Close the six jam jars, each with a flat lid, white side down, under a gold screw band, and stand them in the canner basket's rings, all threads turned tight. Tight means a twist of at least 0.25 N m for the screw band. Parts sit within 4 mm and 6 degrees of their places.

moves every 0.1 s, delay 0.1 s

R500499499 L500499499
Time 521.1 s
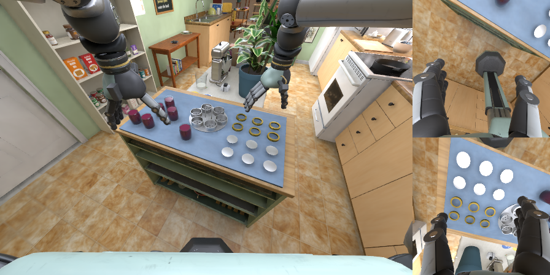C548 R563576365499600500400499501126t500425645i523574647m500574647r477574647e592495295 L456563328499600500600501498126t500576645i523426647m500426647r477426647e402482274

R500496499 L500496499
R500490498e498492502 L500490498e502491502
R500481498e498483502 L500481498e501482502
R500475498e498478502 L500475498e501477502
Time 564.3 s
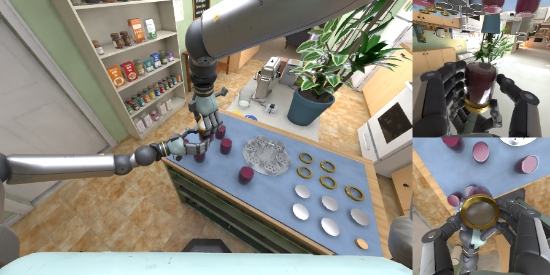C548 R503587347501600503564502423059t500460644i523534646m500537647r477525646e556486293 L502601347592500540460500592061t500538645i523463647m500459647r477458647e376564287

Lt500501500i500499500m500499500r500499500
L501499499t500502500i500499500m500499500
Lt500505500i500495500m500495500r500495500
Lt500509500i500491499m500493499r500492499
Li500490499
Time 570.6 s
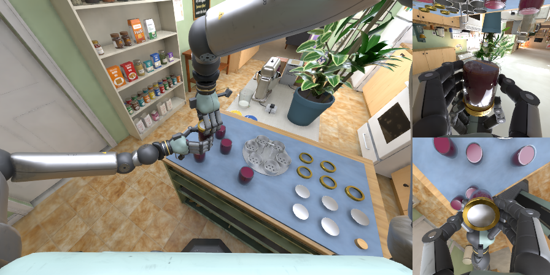C548 R504587348500600501534501406061t500460645i523532646m500539647r477531646e559489296 L504600347592500540460500592060t500538645i523461647m500461647r477461647e377564289

R501501499501556500500
R501501498501557500500
R502501498500558500500
R502501498500558500500
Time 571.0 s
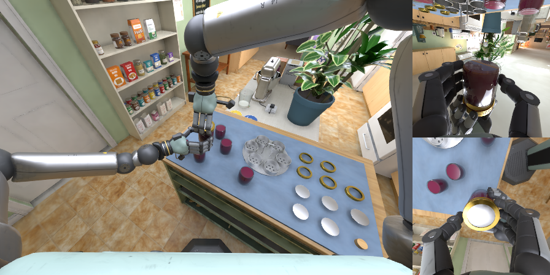C548 R504587348501600500453501412061t500460645i523532646m500539646r477531646e561494301 L505600347592500540460500592060t500538645i523461647m500461647r477461647e378564289

R502501499501558500500e503514510
R502501499501557500500
R502501498501556500500e500507505
R502501498500551500500
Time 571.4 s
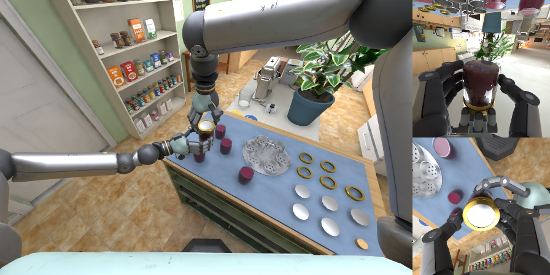C548 R504587348501600500403501477061t500460645i523532646m500539646r477531646e563498304 L505600347592500540460500592060t500538645i523461647m500461647r477461647e378564289

R502500498500539500500e498503502
R503501498500528500500e496498498
R503501498500519499500
R502501498500515499500
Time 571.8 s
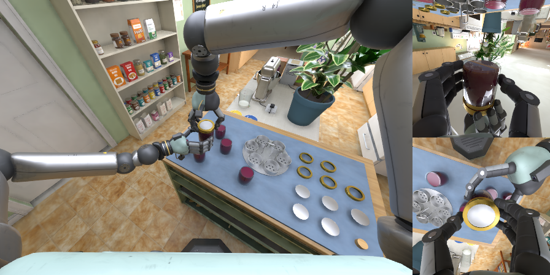C548 R504587348500600499403501523061t500461645i523532646m500539646r477531646e563498304 L505600347592500540460500592060t500538645i523460647m500461647r477461647e378564289

R502501498500514499500
R502501499500514500500
R502501498500514500500
R503501498500514499500e496498499
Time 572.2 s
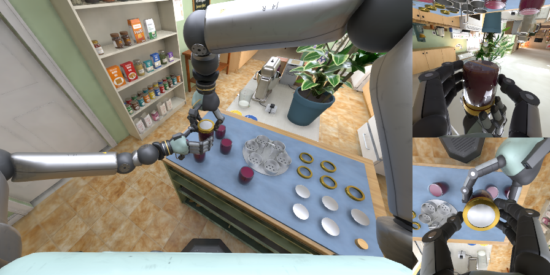C548 R504587348500600499410500543061t500460645i523532646m500539646r477531646e564500305 L505600347592500540460500592060t500538645i523460647m500461647r477461647e378564289

R502501498500513499500e494494497
R502501497500513499500
R502501498500514499500
R503501498500514500500
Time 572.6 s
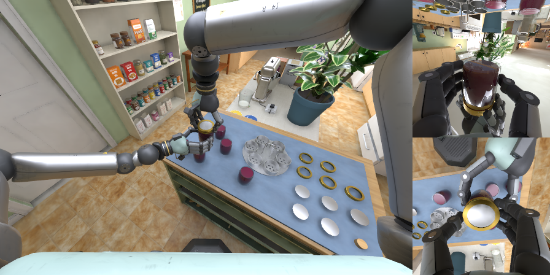C548 R504587348500600499420501560061t500460645i523532646m500539646r477531646e564499305 L505600347592500540460500592060t500538645i523460647m500461647r477461647e378565289

R503501499500514500500
R502501498499514499500e495500499
R502501498499511499500
R501499498501496500500e500503503 L500499498500500500500
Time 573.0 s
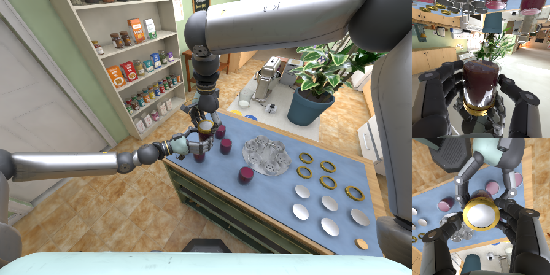C548 R504587348500600499433501574061t500461645i523531646m500539646r477531646e564499305 L505600347592500539461500592060t500538645i523461647m500461647r477461647e377564289

hold
R502500499500497500500
hold
hold
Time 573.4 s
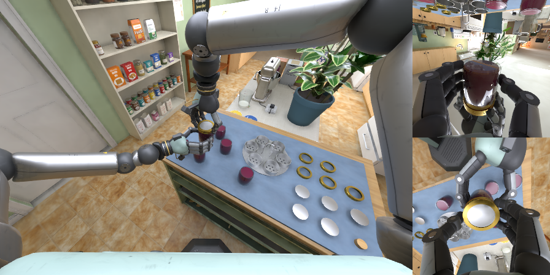C548 R504588348499600499428500569061t500461645i523532646m500539646r477531646e565500305 L505601347592500539461500592060t500538645i523461647m500461647r477461647e378565289

L500498498t500489498i500506499m500506499r500506499
L500498498t500499500i500501500m500501500r500501500
L500498498t500501500i500499500m500499500r500499500
R502499498 L499499498
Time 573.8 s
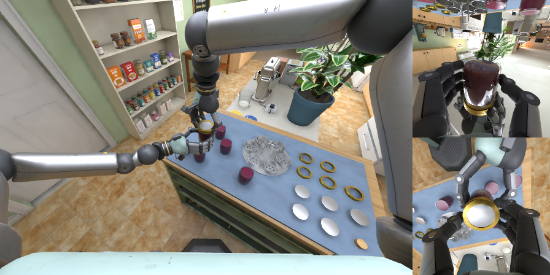C548 R504588348499600499428500569061t500461645i523532646m500539646r477531646e565500305 L504600347592500539461500592063t500540645i523459647m500460647r477460647e378564289

L495499496t500501500i500499500m500499500r500499500
R503499499 L489500493i500499500m500499500r500499500
R508499500 L478500488t500505500i500496500m500496500r500496500
R515500502500499500500 L469500483t500509500i500492500m500492500r500492500
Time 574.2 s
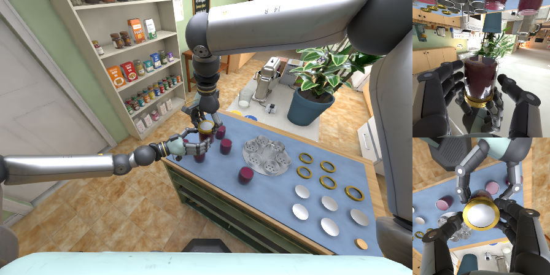C548 R505588349500600499428500569061t500460645i523532646m500539647r477531646e566500305 L499600345592500540460500592066t500541645i523458647m500458647r477458647e374563284

R528502506500498500500 L461500480t500511500i500491500m500491500r500491500
R540505510500498500500 L456501478t500508500i500494500m500494500r500494500
R549506512500498500500 L454501477
R553507513500497500500e529503496 L454500476500500500500
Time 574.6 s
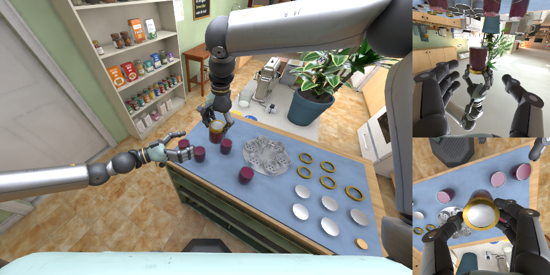C548 R523591354499600499425500566061t500460645i523532646m500539647r477531646e577502305 L478601336592500540460500592083t500551645i523450647m500450647r477450647e364559266

R553508513500497500500e527502494 L454499476
R552507513501497500500 L453499477
R551507513501497500500 L453500477500500500500
R553508514500498499500 L452501477
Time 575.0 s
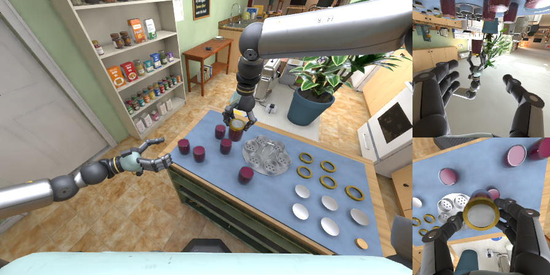C548 R542594359499600500423500563061t500460645i523532646m500539647r477531646e589503303 L459601328592500540460500592084t500551645i523450647m500450647r477450647e358554244

R554508514500498499500e518505496 L453500477
R552507513500497500500e516504496 L455499478500500500500e501493461
R552507514500497500500 L459499480
R552508513500497500500e517514500 L465499483
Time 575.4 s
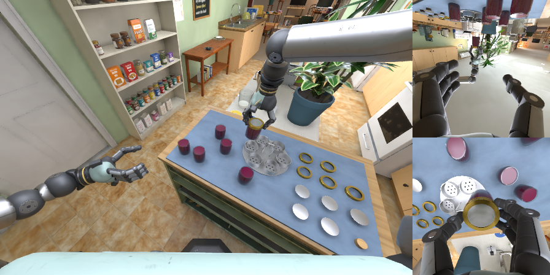C548 R565599366499600499420500560061t500460645i523532646m500539647r477531646e597506301 L439601319591500541459500591084t500551645i523450647m500450647r477450647e358550226

R552507513501497499500e515515501 L476500488
R553508514501498499500e510512501 L486500492
R552508514500498500500e508515503
R551507513500497500500e506517505 L499499498
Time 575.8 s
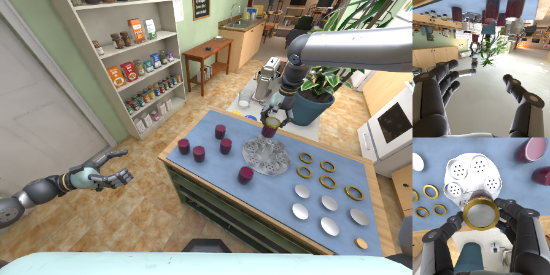C548 R587603372499600499418500557061t500460645i523532646m500539647r477531646e603512301 L432601316591500541459500591084t500551645i523450647m500450647r477450647e358549221

R549507512500497499500
R546506511501498499500
R535504508501498500500e498514508
R523502505e497514508
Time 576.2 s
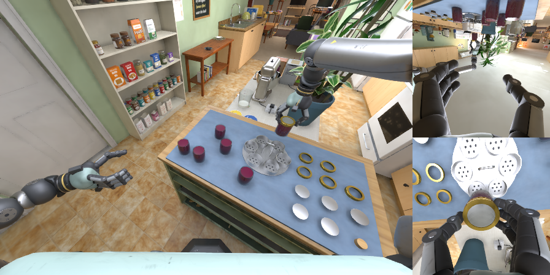C548 R607607378499600500416500554061t500460645i523532646m500539647r477531646e604518303 L431601316591500540460500591084t500551645i523450647m500450647r477450647e358549221

R514500502
R507499500
R503498499500500499500
R500498499
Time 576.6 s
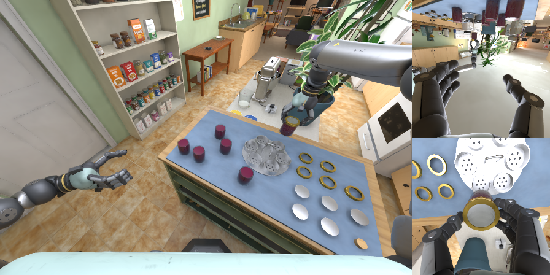C548 R610607378500600500416500554061t500460645i523532646m500539647r477531646e604521304 L431601316591500540460500591084t500551645i523450647m500450647r477450647e358549221

hold
hold
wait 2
R499497498
hold
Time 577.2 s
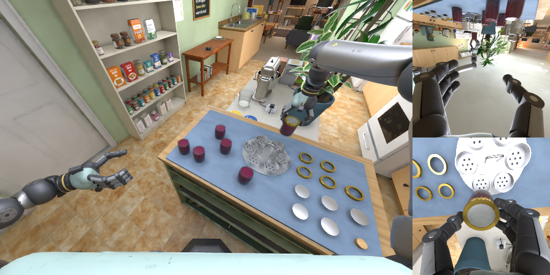C548 R610607379500600500416500554061t500460645i523532646m500539647r477531646e604521304 L431601316591500540460500591084t500551645i523450647m500450647r477450647e358549221

R499497498
hold
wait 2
R498502494
R495507489500500501500
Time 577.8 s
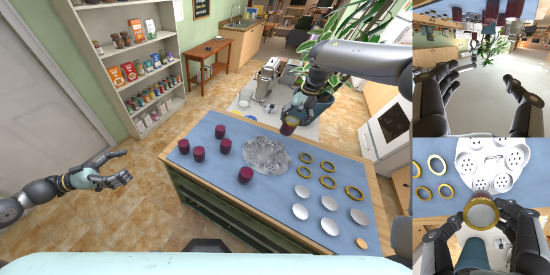C548 R610607378500600500416500554061t500460645i523532646m500539647r477531646e604521304 L431601316591500540460500591084t500551645i523450647m500450647r477450647e358549221

R493518485
R493528485500500501500
R496537489499500502500
R499539496e505527505
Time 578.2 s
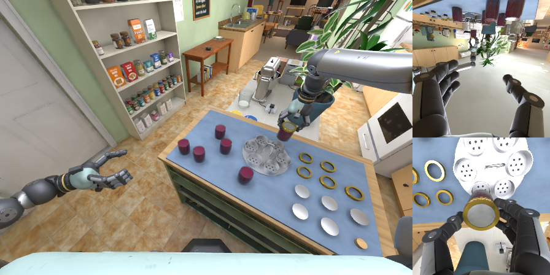C548 R607617373499600499416500554061t500460645i523532646m500539647r477531646e611525302 L431601316591500540460500591084t500551645i523450647m500450647r477450647e358549221

R500537499500500501500e502527506
R500530499t500522496i500489498m500486498r500491499e503527504
R500519498t500507499i500496499m500495499r500497499e501519503
R501510497t500499500i500501500m500501500r500501500
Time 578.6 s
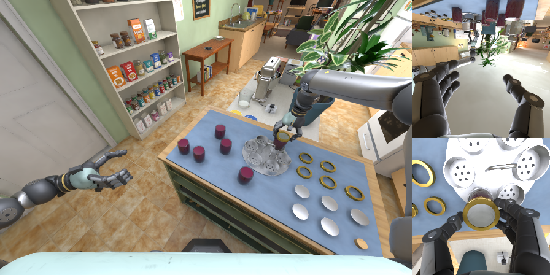C548 R606632373497600499416499554061t500460645i523532647m500539647r477531646e612536303 L431601316591500540460500591084t500551645i523450647m500450647r477450647e358549220

R500503498
Ri500501500m500501500r500501500
R500499499t500499500i500501500r500501500
Rt500498500i500503500m500503500r500503500
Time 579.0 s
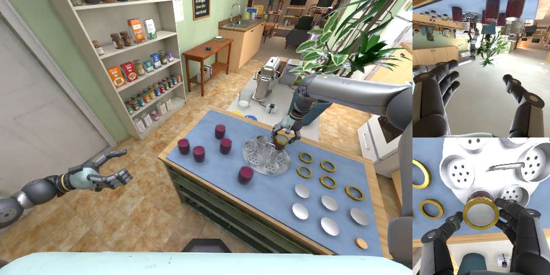C548 R606634373497600499416498554065t500458645i523534647m500541647r477533646e612536303 L431601316591500540460500591084t500551645i523450647m500450647r477450647e358549221

Rt500494500i500509500m500506500r500510500
Rt500491500i500512500m500507500r500512500
Rt500494500m500505500
Rt500498500m500502500
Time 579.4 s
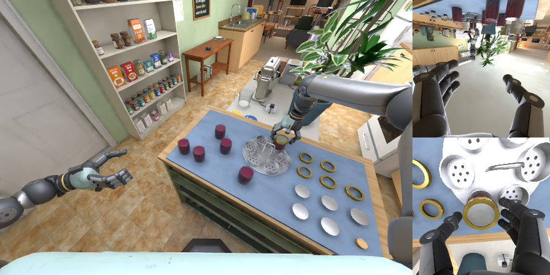C548 R606634373497600499416498554078t500451645i523544647m500547647r477543646e612536303 L431601316591500540460500591084t500551645i523450647m500450647r477450647e358549221

Rt500501500m500499500
R501500499
hold
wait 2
R500493499500489500500
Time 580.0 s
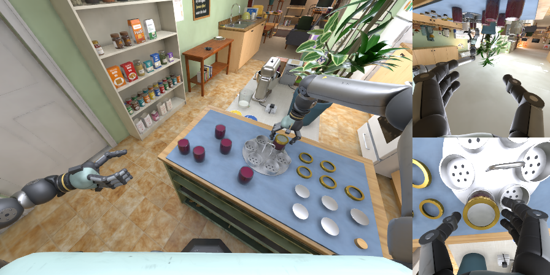C548 R607634373497600499416498554077t500452645i523546647m500546647r477545646e612537304 L431601316591500540460500591084t500551645i523450647m500450647r477450647e358549221

R500486499500477500500t500502500i500498500m500498500r500498500
R500480499500468500500i500499500m500499500e496490501
R500478498500465500500t500509500i500496500m500496500r500495500
R501479499500467500500t500503500i500498500m500498500r500499500
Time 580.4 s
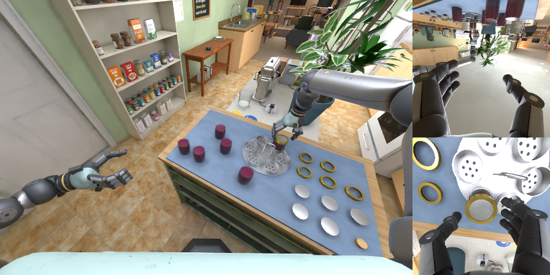C548 R607627373498600498401498514073t500454645i523545647m500545647r477543646e612532303 L431601316591500540460500591084t500551645i523450647m500450647r477450647e358549221

R501484499499473500500t500506500i500496500m500496500r500497500
R500490499499485500500t500499500i500499500m500499500r500501500
R500496499500495500500
Ri500501500
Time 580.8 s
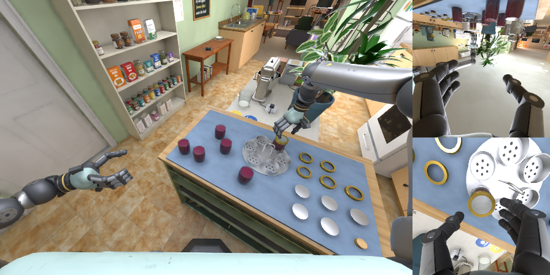C548 R607623373499600497401499488068t500457645i523542647m500542647r477542646e610529303 L432602316591500540460500591084t500551645i523450647m500450647r477450647e358549221

hold
B500500499
B498496491
B495489475
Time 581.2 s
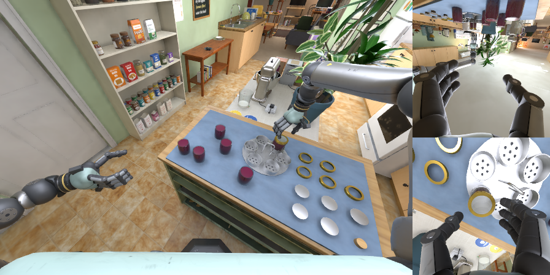C548 R607623373499600497401499488069t500456645i523543647m500542647r477543646e611529303 L432602316591500540460500591084t500551645i523450647m500450647r477450647e359549221

B492481458
B490475444
B488472436
B487471434
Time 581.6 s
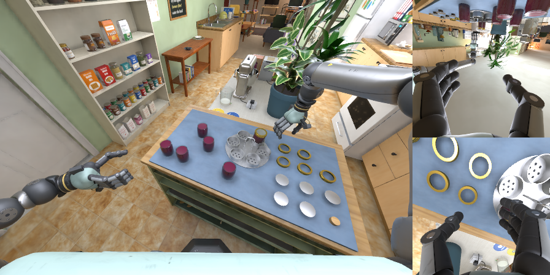C548 R607623373499600497401499489069t500456645i523543647m500542647r477543646e610529303 L432601316592500540460500592084t500551645i523450647m500450647r477450647e358549220

B487471435
B489475444
B491482456
B494488471
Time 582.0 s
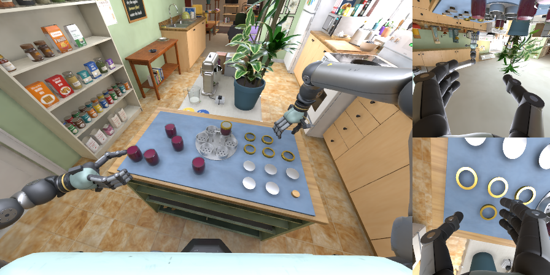C548 R606623373498600498401498489069t500456645i523543647m500542647r477543646e609529303 L431601316591500540460500591084t500551645i523450647m500450647r477450647e357549221

hold
hold
hold
hold
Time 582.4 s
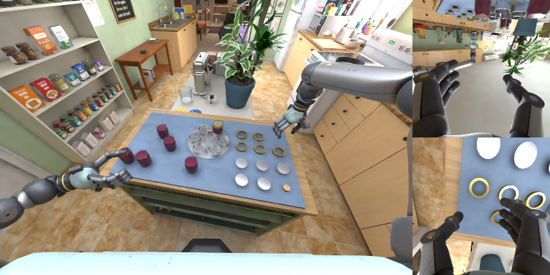C548 R607623373499600498401499488069t500456645i523543647m500542647r477543646e610529303 L431602316591500540460500591084t500551645i523450647m500450647r477450647e359549221

hold
hold
hold
hold
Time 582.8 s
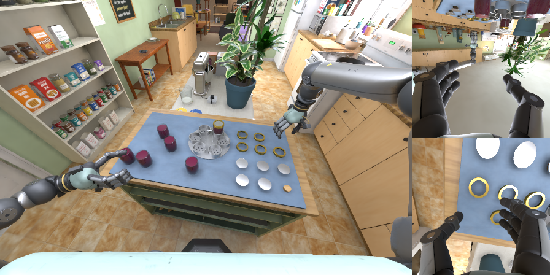C548 R606623373499600498401499489069t500456645i523543647m500542647r477543646e610529303 L431601316591500540460500591084t500551645i523450647m500450647r477450647e358549221

hold
hold
R500499493500497500500
R500501486500493500500
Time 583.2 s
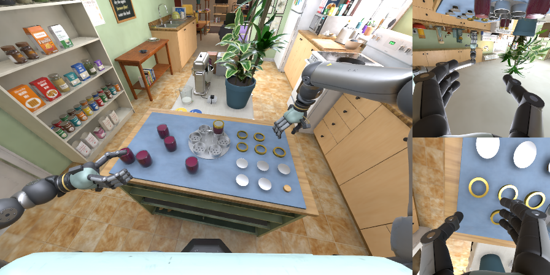C548 R606623372499600497401499487069t500456645i523543647m500542647r477543646e611528302 L432602316591500540460500591084t500551645i523450647m500450647r477450647e358549221

R499508474501487501500
R497518463501481501500e531507477
R497525455501476501500e533512474
R497529452500474501500e532518473
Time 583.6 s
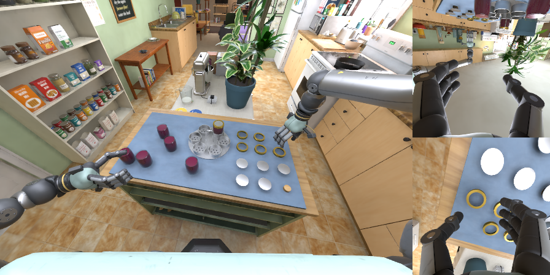C548 R605630358499600498408498461069t500456645i523543647m500542647r477543646e623530293 L431601316591500540460500591084t500551645i523450647m500450647r477450647e358549221

R496528455500475501500e527518475
R496527458500476501500e522517477
R496521466500481501500e517516481
R498514476500487500500e511513488
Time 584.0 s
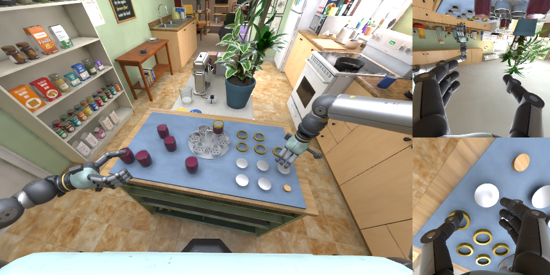C548 R603641341499600499426498432069t500456645i523543647m500542647r477543646e633537282 L431601316592500540460500592084t500551645i523450647m500450647r477450647e358549221

R499508486500493500500e505505494
R500505493500496500500e502503498
R500501497e501501499
hold
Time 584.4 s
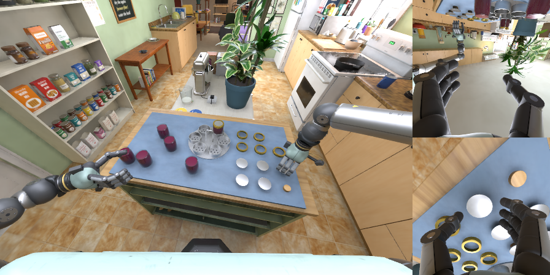C548 R603644338499600499432498427069t500456645i523543647m500542647r477543646e635540280 L431602316591500540460500591084t500551645i523450647m500450647r477450647e358549222

hold
hold
R502503500
R503508501
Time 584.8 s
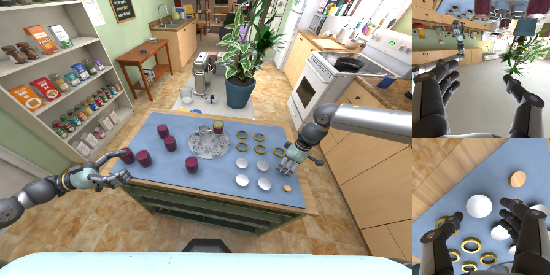C548 R603644338499600499432498427069t500456645i523543647m500542647r477543646e635539281 L431601316591500540460500591084t500551645i523450647m500450647r477450647e358549221

R503513501
R502516501t500502500i500498500m500498500r500498500
R501514500t500505500i500495500m500495500r500495501
R500509499500500501500
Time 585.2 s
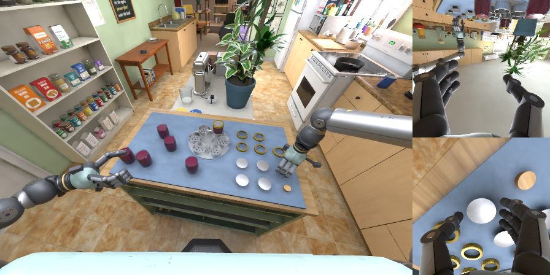C548 R603650338499600499432498427066t500457645i523541647m500541647r477541646e634542282 L431601316591500540460500591084t500551645i523450647m500450647r477450647e358549221

Rt500505500i500495500m500495500r500495500
Rt500501500i500499500m500499500r500499500
R500499499t500502500i500499500m500499500r500499500
Ri500499500m500499500
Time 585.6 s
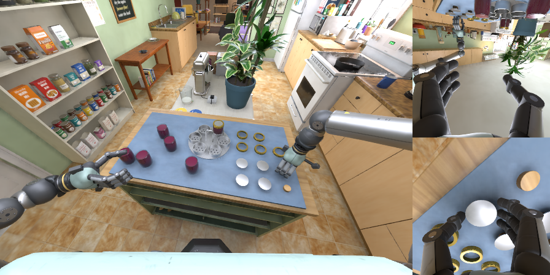C548 R603652338498600498432498427060t500460645i523538647m500538647r477538647e634543282 L431601316591500540460500591084t500551645i523450647m500450647r477450647e358549221

hold
Rr500499500
hold
Rt500501500
Rt500499500i500501500m500501500r500501500
hold
Rt500498500i500502500m500502500r500502500
Rt500498500i500502500r500503500
Rt500497500i500503500m500503500r500503500
Rm500502500
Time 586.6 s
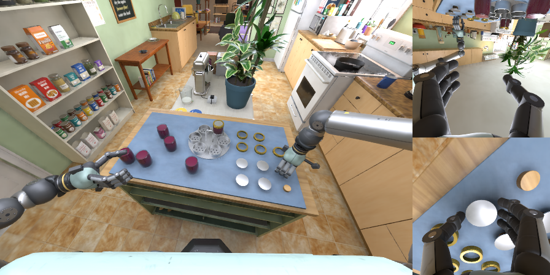C548 R603652338498600498432498427065t500458645i523540647m500541647r477540647e634543282 L431601316591500540460500591084t500551645i523450647m500450647r477450647e358549221

hold
Rr500501500
hold
R500501499
Rt500502500i500498500m500498500r500498500
Rt500505500i500495500m500495500r500495500
R500500500
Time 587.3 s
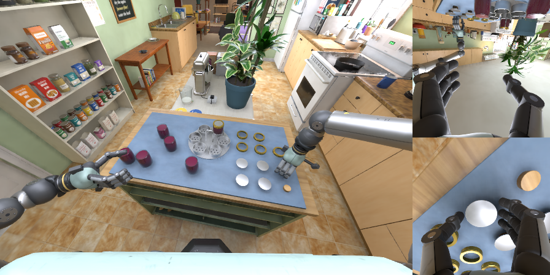C548 R603652338498600498432498427064t500458645i523540647m500540647r477540647e634543282 L431601316591500540460500591084t500551645i523450647m500450647r477450647e358549221

Rt500501500i500499500m500499500r500499500
Rt500502500i500499500m500499500r500499500
hold
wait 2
R499494498500498500500m500498500
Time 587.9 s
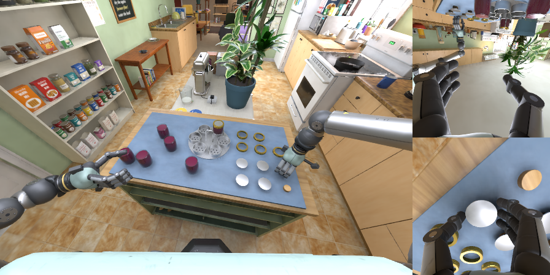C548 R603652339498600498432498427059t500461645i523536647m500538647r477537647e634543283 L431601316591500540460500591084t500551645i523450647m500450647r477450647e358549221

R496489498500495500500
R483486499500490500500
R468486498500486500500r500499500
R454485498500482500500
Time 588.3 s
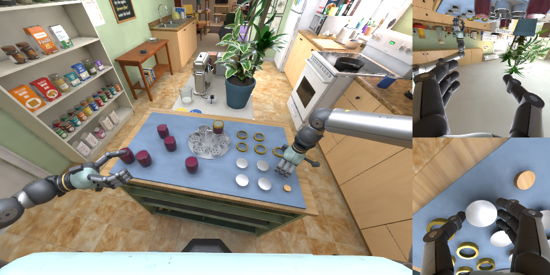C548 R598648338498600498440498420059t500461645i523536647m500538647r477536647e632541285 L431601316591500540460500591084t500551645i523450647m500450647r477450647e358549221

R448486497500480500500
R445486497500478500500t500502500i500499500
R445487497500478500500
R445488497500478500500
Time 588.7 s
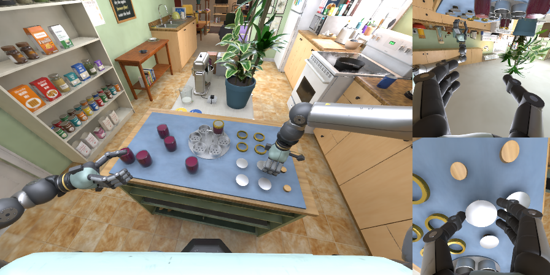C548 R576642338499600498467498406058t500461645i523536647m500538647r477536647e623537295 L432601316591500540460500591084t500551645i523450647m500450647r477450647e358549221

R445488496500478501500e465488527
R445488497500478501500e463488526
R446488497500478501500
R445489496500478501500
